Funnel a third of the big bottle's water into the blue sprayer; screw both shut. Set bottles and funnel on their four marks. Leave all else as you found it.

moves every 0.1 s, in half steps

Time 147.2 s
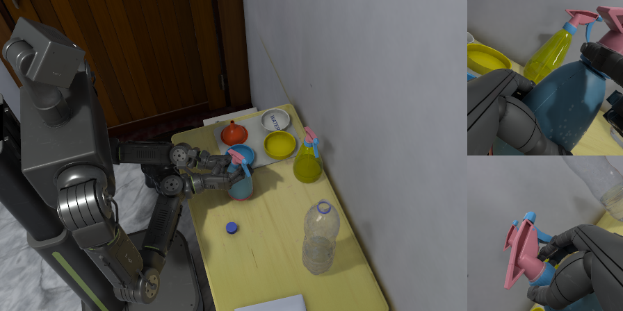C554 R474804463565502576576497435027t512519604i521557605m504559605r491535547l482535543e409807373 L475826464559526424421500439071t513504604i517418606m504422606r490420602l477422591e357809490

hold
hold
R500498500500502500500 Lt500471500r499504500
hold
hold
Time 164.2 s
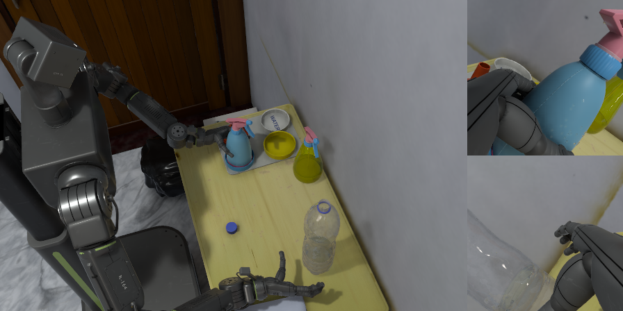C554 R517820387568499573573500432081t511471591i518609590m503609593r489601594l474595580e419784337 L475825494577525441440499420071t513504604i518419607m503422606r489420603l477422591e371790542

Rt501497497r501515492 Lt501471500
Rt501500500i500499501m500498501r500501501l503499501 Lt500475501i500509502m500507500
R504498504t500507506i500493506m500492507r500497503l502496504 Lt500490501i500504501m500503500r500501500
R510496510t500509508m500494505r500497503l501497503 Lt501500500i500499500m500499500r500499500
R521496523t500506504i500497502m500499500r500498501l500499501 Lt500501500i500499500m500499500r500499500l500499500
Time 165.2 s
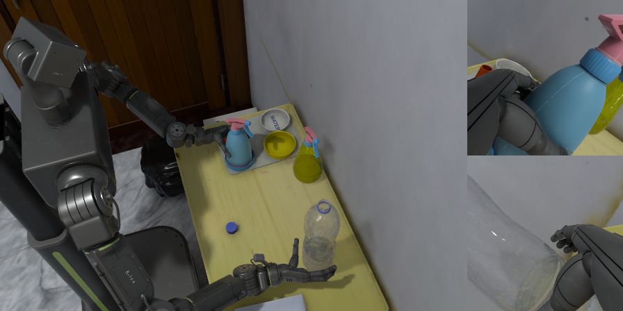C554 R527820397567499574574500433081t513477596i518601597m503601599r490600596l476597579e425788345 L474824495577526442440499420081t513513602i518408602m503410605r489410602l477414587e370789543

R525498531t500510505i500494503m500497501 L473472519t499512493i500487493m500487495l500490494
R517498521t500501501i500499501m500499501 L463460525t499505497i500496497m500495497
R508498512t500505502i500497502m500497501 L457450529500502500500t500499500i500502502l499497498
Rt500496497i500502499m500501500r500499501 L451448526500504498500t502497501i500504503m500501500l499496497
Rt500498499m500501500r499500500 L445456516506510494500t501498501
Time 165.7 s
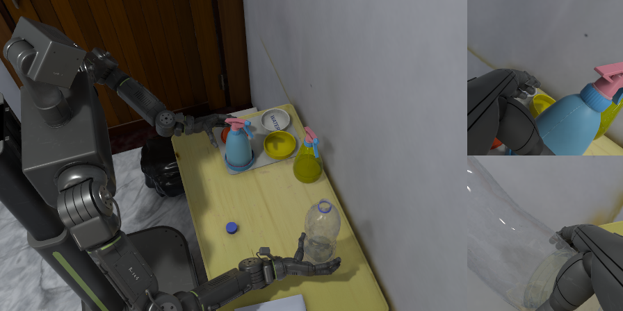C554 R530820401568499574574500432081t513481598i518598599m503599600r490600597l476597579e427790349 L465815501576526441439500421081t513518599i518402599m503402601r489402597l476406581e364781550

R500498500t501496498 L436470500512518490500
Rt501498500 L429492474520530487500t499500500
Rt501500500 L424514451529540481500
L430528436535546479500
Rt500501500 L442534430539548477500
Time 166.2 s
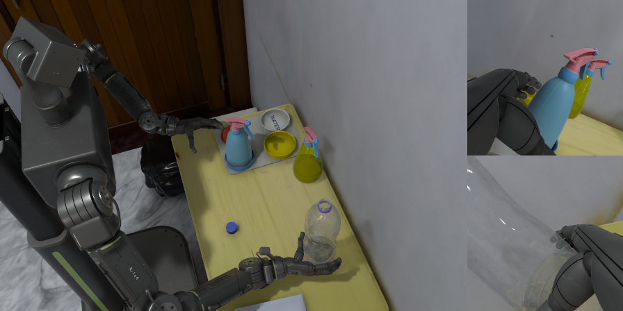C554 R530820401568499574574500432081t514479597i518599598m503600600r489600596l476597579e427790349 L450816493563530428423521441081t513518599i518403600m503402601r489402597l476405580e357774554

L459534427543550477500
L473534425545552478500
L485530425547550480500
L497528428547548482500
Rt501500500 L507522428547546482500
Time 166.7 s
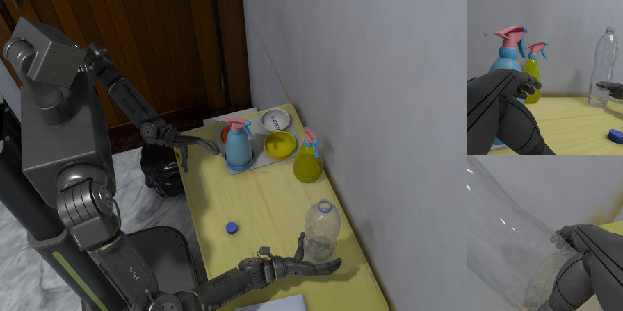C554 R531820401568500574574500432081t513479597i518599598m503600600r489600596l476597579e427790349 L445823477541547422414548483081t513518599i518403600m503402601r489402597l476405580e361778553

L517518429549544484500
Rt499500500 L527514427551544486500
L533510427553542486500
L539506425552542488500
L541504425552540490500
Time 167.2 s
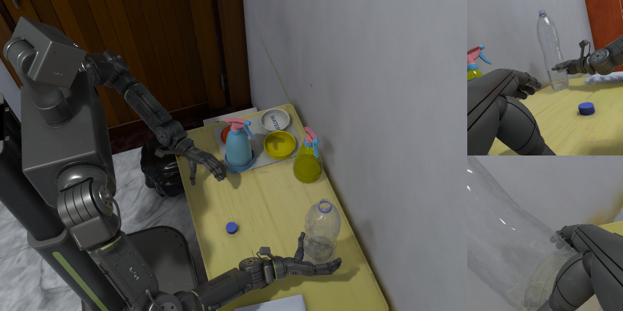C554 R531820401568500574574500432081t513480597i518599598m503600600r489600596l476597579e427790349 L450827461524571434422555530081t513518599i518403600m503402601r489402597l476405580e372783549

L543500423554540494500e566544450
L545496422556540496500
L545492420556538500500
L545490422554536500500
L545486422554536504500
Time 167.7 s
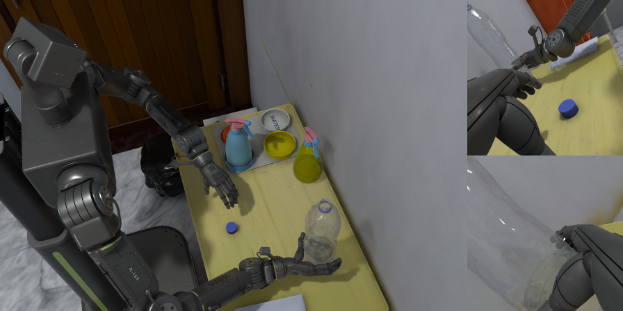C554 R531820401568500574574500432081t513480597i518599598m503600600r489600596l476597579e427790349 L459828445511592462438536570081t513518599i518403600m503402601r489402597l476405580e390791536

L543484419556536506500
L539482423554534508500
L532484431548528508500
L524486449536522507500
L515490465524516505500
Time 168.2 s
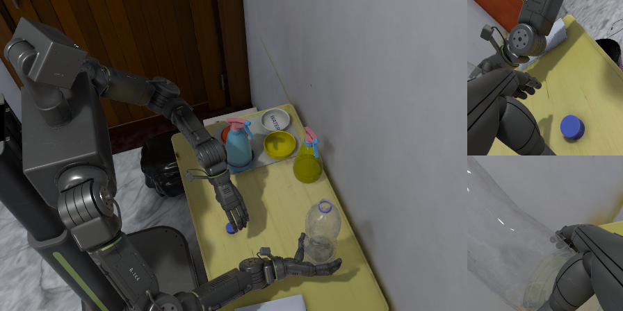C554 R531820400568499574574500432081t513480597i518599598m503600600r489600596l476597579e427790349 L466825431501600495455504589081t513518599i518403600m503402601r489402597l476405580e416786519

L507494480514508502500
hold
hold
hold
hold
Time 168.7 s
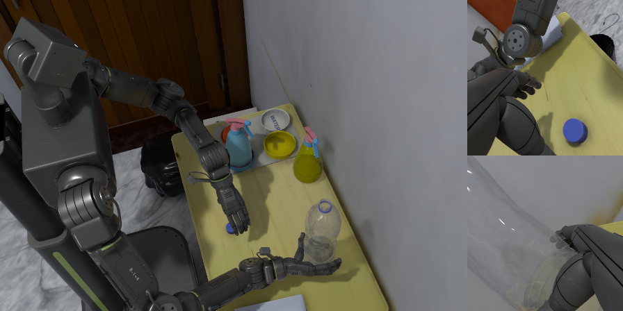C554 R531820401568499574574500432081t513480597i518599598m503600600r489600596l476597579e427790349 L467825429500600500457500590081t513518599i518403600m503402601r489402597l476405580e420785515

hold
L498498502
L498498504
hold
hold
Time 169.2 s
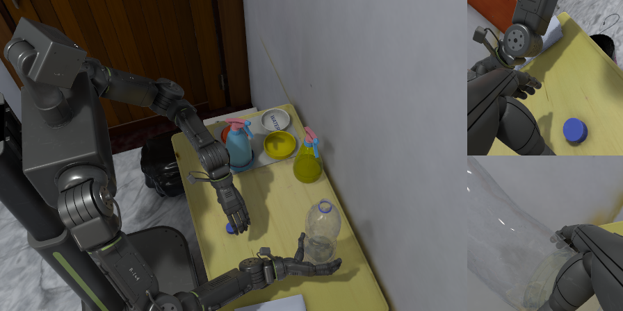C554 R531820400568499574574500432081t513480597i518599598m503600600r489600596l476597579e427790349 L467825430500600500457500590081t513518599i518403600m503402601r489402597l476405580e420785515

hold
Rt500501501i500499501m500497501r500498501l500498501 Lt500499501i500503502m500502501r500501501l500501501
Rt500504503i500495503m500494503r500494503l500495504 Lt500494504i500509505m500507504r500507504l500506504
Rm500494503 Lt500489505i500514505m500512504r500512505l500509507
Rt500504502i500495503m500495503r500495503l500494504 Lt500489505i500515504m500512504r500512504l500511507
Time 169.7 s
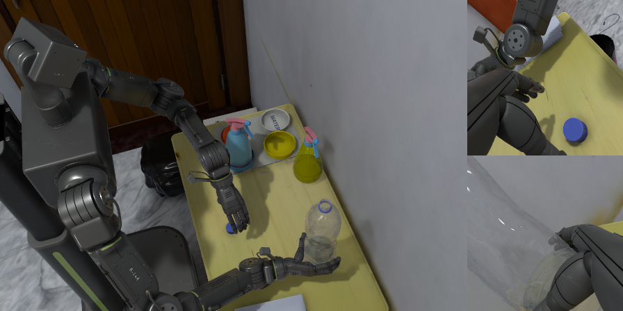C554 R531820400568499574574500432081t512482600i518595601m503595602r489595599l477591584e427790349 L467825430500600500457500590081t512512603i517413605m503411604r489410602l476411585e420785515

Rt500498499i500496503m500495503r500496503l500493504 Lt500488503i500512502m500511502r500511501l500509505
Ri500496503m500496503r500496502l500498502 Lt500490501i500507499m500511500r500511500l501507504
Ri500494503m500495502r500495502 Lt500490500m500511500r500511500
Ri500493503m500495501r500495501 Lm500510500r500506500
Rt501500499i500494502m500494500 Lt500495499i500504499m500505500r500505500l500506502
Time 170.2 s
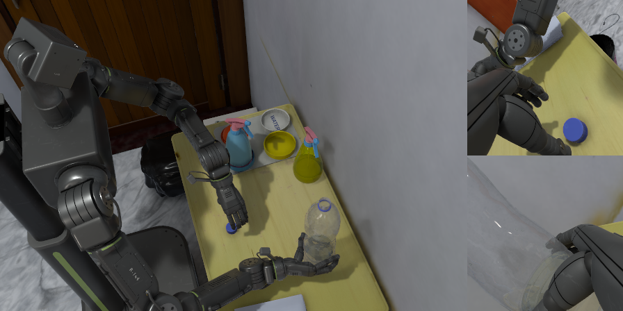C554 R531820400568499574574500432081t512480598i518589604m503588605r489588602l477586587e427790349 L467825430500600500457500590059t512497605i517425605m503427605r489425602l477420590e420785515

Ri500499500r500494500 Lt500496499i500504500m500504500r500504500l500504502
Ri500501500m500496500r500495500 Lt500501500i500503500l500505502
Rm500495500r500495500 Lt501492500i500506500m500504500l500504501
Rt499499499i500502499m500495500r500494500 Lt500498500i500501500m500501500
Rt499498499m500501500r500498500l500499500 Lt500494500i500503500m500502500
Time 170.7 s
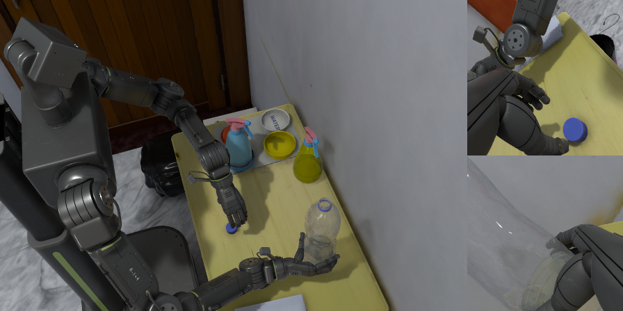C554 R531820400568499574574500432081t513477596i518590604m504582605r489582602l477587586e427790349 L467825430500600500457500590049t513492605i517431605m503431605r489428602l477427592e420785515

Rt499507503i500496501m500499500 Lt500500499i500498500m500499500
Rt500517507i500491503m500497500l500499501
Rt501524509i500486504m500492500r500496501l499498501 Lt500501500
Rt500520507r500495501 Lt500501500m500499500
Ri499487503m500491500r500494501l500499501 L498500500
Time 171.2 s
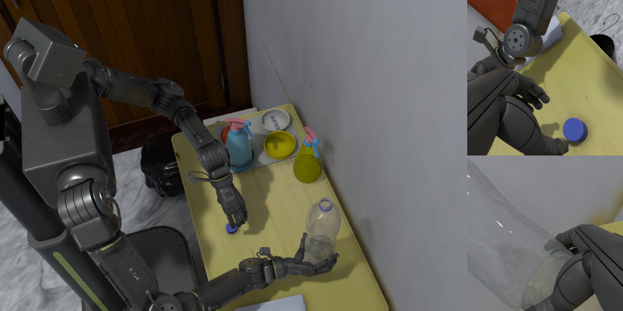C554 R530820400568499574574500432081t514486600i518586605m504581606r489581602l477583588e427790349 L467825430500600500457500590050t513492604i517429605m503430605r489428602l477427592e420785515

Rt499514504r501494501l500504498 L498506500
L498514500500502500500
Rt499514503i500489502m500492499r500495500l500499501 L498526500
Rt499513503i500489502l500499501 L498536498
L498544498
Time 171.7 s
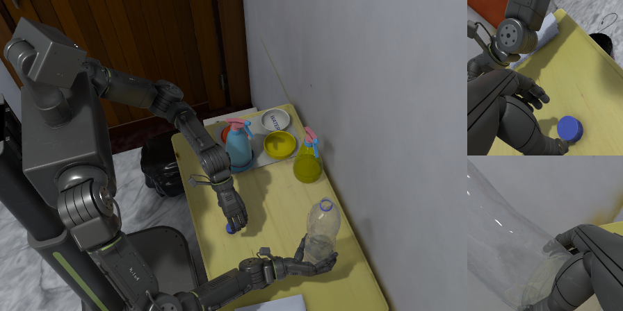C554 R531820400568499574574500432077t514492603i518583606m503579605r489579603l477585587e427790349 L467830429500600500458500591050t513492604i517429605m503429605r489428602l477427592e419786514

L498546498
Rt498509501m500492500r500494500l500498501 L498544500
L498542502
L498534502
Rt496508501r501496500l500498501 L498530502
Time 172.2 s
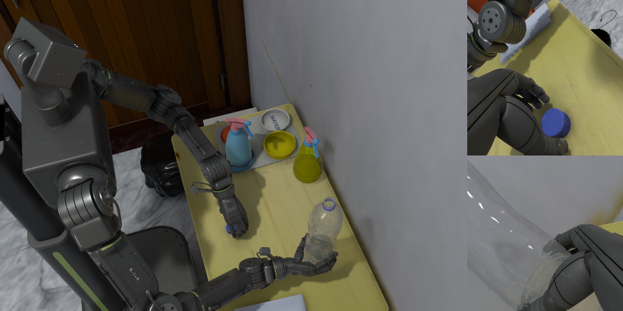C554 R531820401568499574574500432076t514492603i518583606m503579606r489578602l477582589e427790349 L467839429500600500458500591050t513492604i517429605m503429605r489428602l477427592e417789512

L498522500
L498514500
L498508500
hold
hold
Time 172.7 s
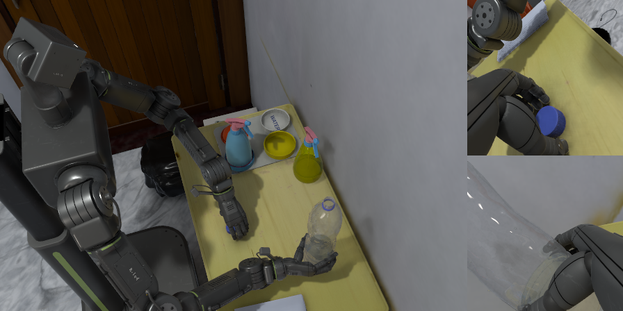C554 R530820400568499574574500432076t514491603i518582606m503579606r490578602l477581589e427790349 L467841429500600499458501591050t513492604i517430605m503430605r489428602l477427592e417789511

L498502502
Li501500500
hold
hold
Rt496508501i499489502m501492500r500495501l500498501
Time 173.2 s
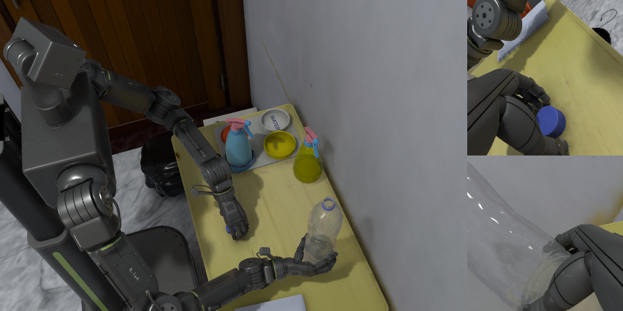C554 R530820400568499574574500432076t514491603i518582606m503579606r490578602l477581589e427790349 L467841429500600499458501591050t513492604i518429605m503430605r489428602l477427592e417789511

hold
Lm500499501
Ri500489502r500494500 Lt500500501
hold
Lt500495500i500504500m500504500r500504500l500504500
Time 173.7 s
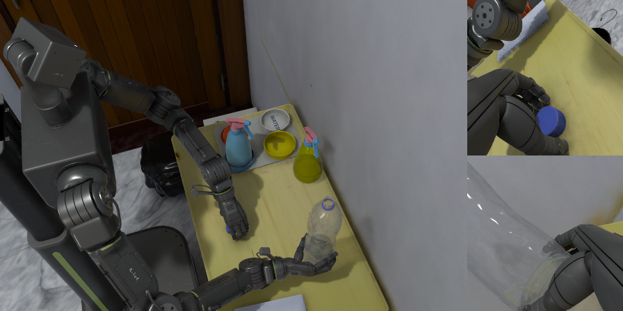C554 R530820400568499574574500432077t514491603i518582606m504578606r489577603l477580590e427790349 L467841429500600499458501591050t513492605i518430605m503430605r489428602l477427592e417789511

Rr501496500 Lt500490500i499510500m500510500r500510500l500509500
Li499512500m500512500r500512500l500511500
Lt500489500i500512500m500512500r500512500l500510500
R500498502 Lt500489500i500506500m500505500r500505500l500503500
Lt500494500r500505500l500505500
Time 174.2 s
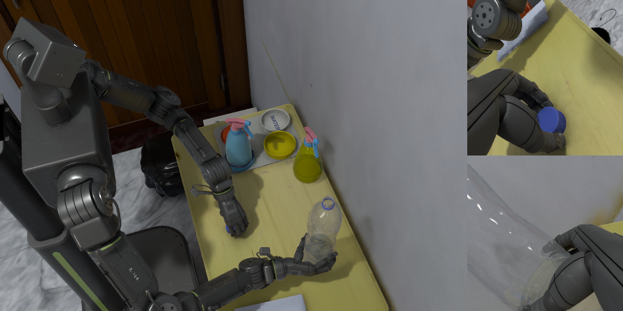C554 R530820401568499574574500432077t514491603i518582606m504578606r490577603l477580590e427790349 L467841429500600500458500591030t512485605i518442606m503442606r489442602l477440592e417789511

Lt501491498i500505499m500502499r500506500l500506500
Lt501484495i500510497m500505498
Lt502479494i499512496m500506498r500503500
Lm500506498
Lt502480495i499514496m501509498r500502500l500503500
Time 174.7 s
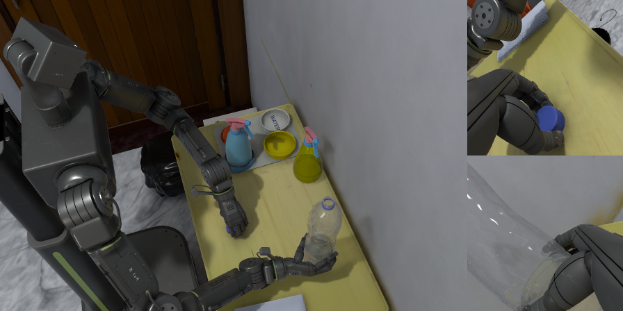C554 R531820400568499574574500432077t514491603i518582606m504578606r490577603l477580590e427790349 L467841429500600499458501591027t513482604i517443605m503442605r489448602l477446592e417789511

hold
hold
hold
Rt497509501i499491501m500494500r500497500 L498496504
L498486504
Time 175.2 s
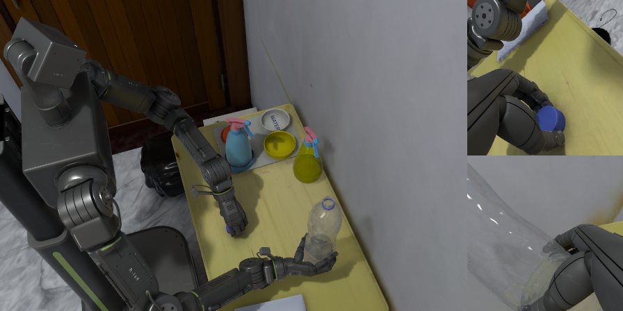C554 R531820400568499574574500432076t514491603i518581606m504578606r490578603l477580590e427790349 L467841429500600500458500591027t513483604i518443605m504443606r489450602l477448592e417789511

L494464502500498500500
L488442502500494498500
R498496502 L480418501500490496500
R496492504t497509501i500493502r500495501 L472402505498484496500
R492490508 L466384509496478494500
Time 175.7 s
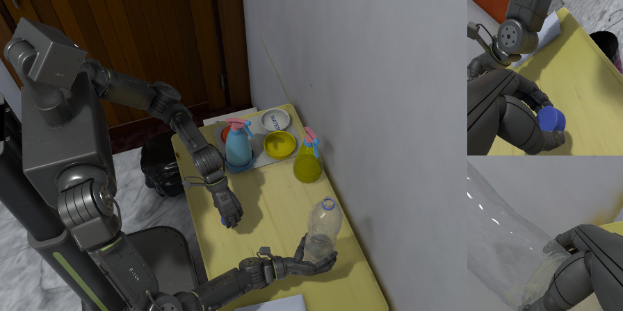C554 R531819401568500574574500432077t513491603i517583606m503578606r489578603l477580590e427790349 L464826429502600499452502587027t513483604i518443605m504443606r489450602l477448592e417788515

R486486514 L462374511496474494500
R473484523500502500500 L461370515496470494500t500479494e515474525
R463482535500504498500 L465372517496468494500e537446529
R450484546500504498500 L473374521496466496500e557418536
R444488554500506498500 L481374523496466498500e567398534
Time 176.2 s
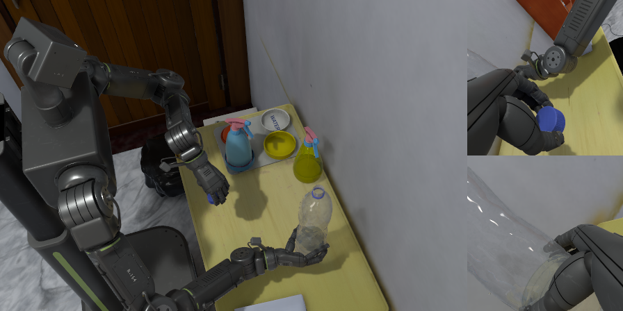C554 R524817407569499572572499431077t512491603i517583606m503578606r489578603l477580590e424792349 L457799433507600497433507574027t512483604i518443605m504443606r489450602l477448592e421780521

R434492564498506498500 L491372528496462500500e577362535
R426496569500506498500e471528525 L499368532496458500500e577320537
R423496571500506496500t500509501i500489502r501496500l500497501e471528529 L509370534496454502500e565294532
R423498571500508496500e469530535 L519376535496452504500e541290523
R423498571500508498500e481520527 L533380535496448506500e520298511
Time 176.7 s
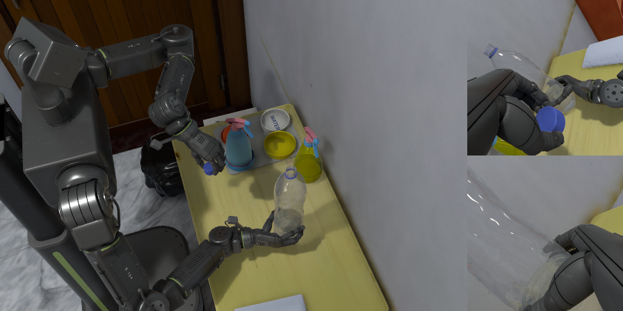C554 R509817422573498568568498427076t512491603i517582606m503578606r489578603l477579590e417798355 L459772439508600496413508548027t512483604i518443605m504443606r489450602l477448592e436744528

R421498573500508498500l500501500e464530545 L549384538498444506500e500312500
R421496571500506498500 L563394536500442508500e491336484
R423496571498506498500 L575406531502440508500e485354469
R426496569498506498500i500491502l500498501 L579426527502444508500e485378457
R426498567498506498500 L579442521504448508500t502479495m500509496e488400450
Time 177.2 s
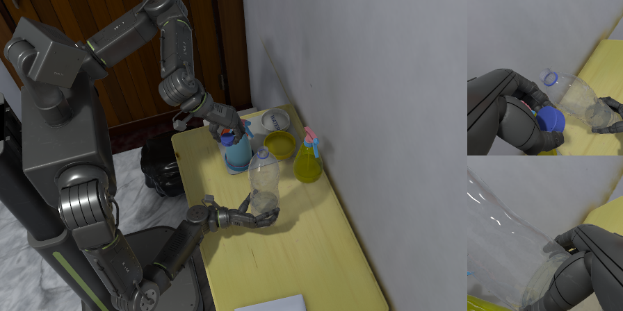C554 R493817437577498564564497423077t512491603i517583606m503578606r489578603l477581590e409804365 L475751446502600499400502507027t512483604i518443605m504443606r489450602l477448592e434709524

R434500560500506500500l500496501 L562462514504462506500e492432456
R444504550500506500500 L542476509502474502500e495458466
R457506539 L520490505e499480482
R467508531i500489502l500501500
R479510519 L500498500
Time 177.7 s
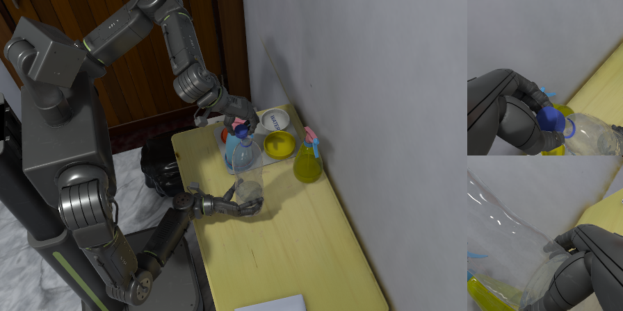C554 R483818447579498561561496421077t512491603i517583606m503578606r489578603l477580590e403807374 L482747448500600500400500492027t512483604i518444605m503444605r489450602l477448592e433699518

R488510510500500500500
R494508504l500498501
Ri500491502l500496501
R498502500
hold
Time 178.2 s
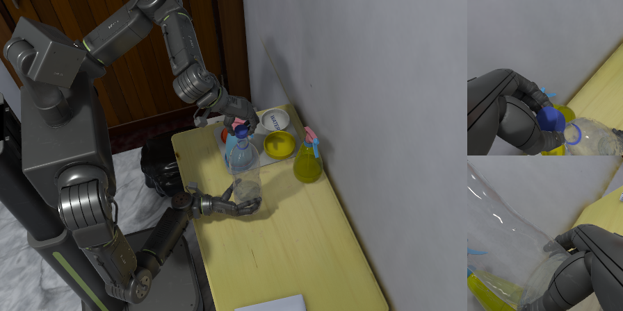C554 R482820448579498561561496421077t515491603i518584606m503578606r489578603l477578590e403808375 L482747447501600500400501492027t512483604i518444605m503444605r489450602l477448592e433699518

Ri499488502l500502500
hold
hold
L498504502498498496500
L496508504494498492500e492494510
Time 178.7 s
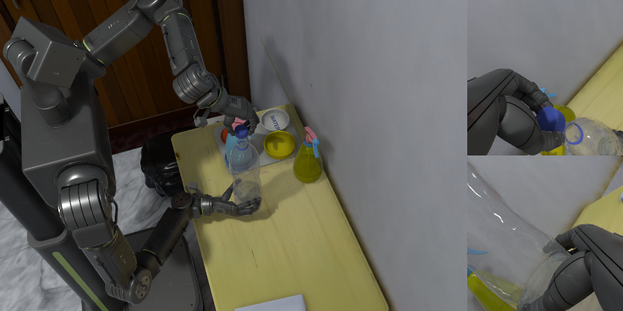C554 R482820447579498561561496421076t515492603i517582606m503578606r489578603l477580590e403808375 L482748448502600499400501491027t512483604i518444605m503444605r489450602l477448592e433699518

L494514506488500486500e483486519
L492518508483500479500e477480525
L490522510481500477500e477484529
Rt496509501i500490502 L490524510479500477500e481498531
L490524510483500479500
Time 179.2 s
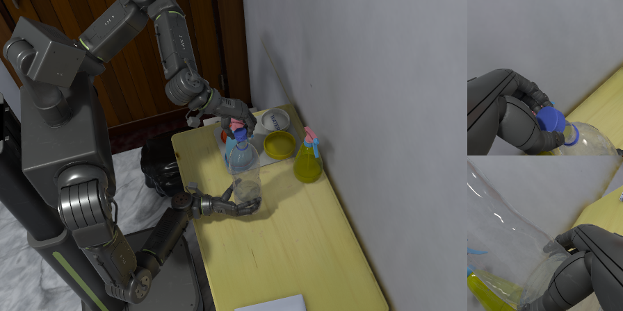C554 R482820448579498561561496421077t515492603i517583606m504578606r489578603l477580590e403808375 L481752449516598486402515490027t512483604i518444605m503444605r489450602l477448592e429696523

L492522506487500484500
L494518504
L498514500
L500510498
L502506496
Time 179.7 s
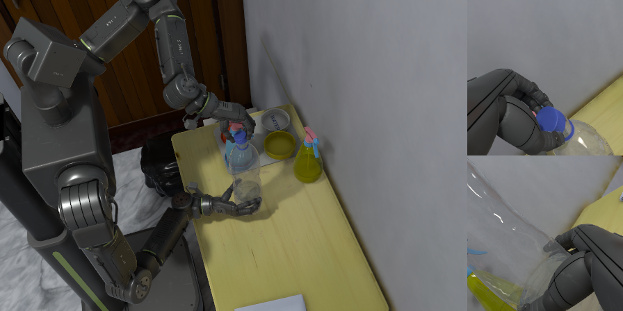C554 R482820447579498561561496421077t515491603i518584606m504578606r490578603l477580590e403808375 L481756449522596482403520489027t512483604i518444605m503444605r489450602l477448592e429699526

Rt495509501i500488502 L502502496502500504500
L504500496506500506500
L504500494510500512500
L504502494515500519500
L504502494519500523500
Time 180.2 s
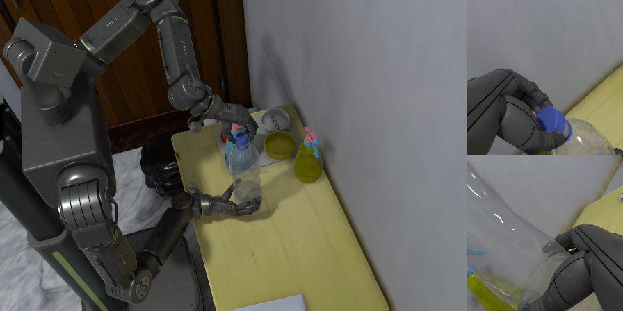C554 R482820447579498561561496421076t515491603i518582606m504578606r490578603l477580590e403808375 L482757448514598488401512490027t512483604i518444605m503444605r489450602l477448592e430698523

L504502496521500525500
L502504496517500521500
L500504498511500516500
L498506498
L498504500504500504500e502496492
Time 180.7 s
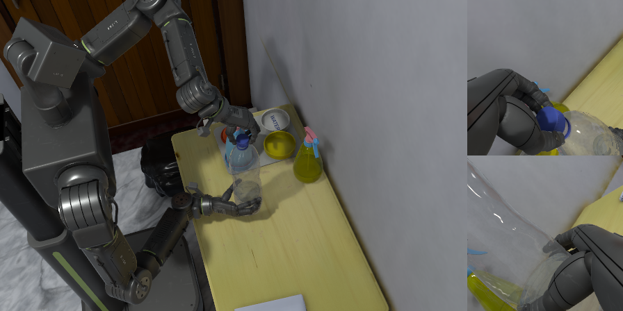C554 R482820447579498561561496421076t515491603i518582606m504578606r490578603l477580590e403808375 L482758448501600499400501491027t512484605i518444605m503444605r489450602l477448592e432697517

Le500494494
L498500502
hold
hold
L498500500
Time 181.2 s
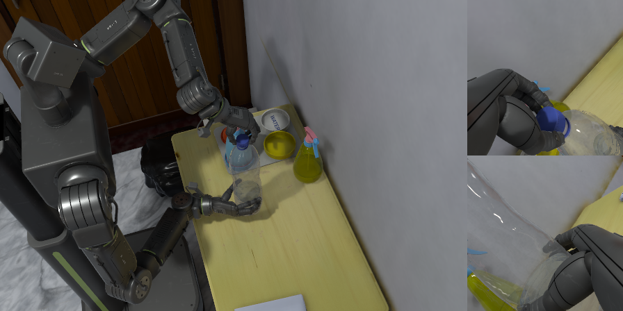C554 R482820447579498561561496421076t515491603i518582606m504578606r490578603l477580590e403808375 L482758448501600500400501491027t512484605i518444605m503444605r489450602l477448592e432696516

L498504500
L498506500
L498508500498502500500
L498508500
L500508500
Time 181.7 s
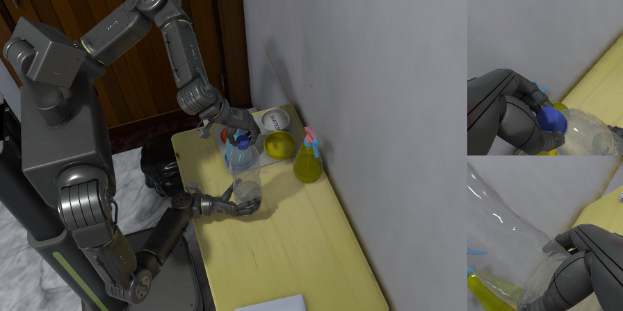C554 R482820447579498561561496421076t515491603i518582606m504578606r490578603l477580590e403808375 L482759448501600499400501492027t513484605i518444605m503444605r489450602l477448592e433697516

R498498500 L498498500
hold
R500498500
hold
hold
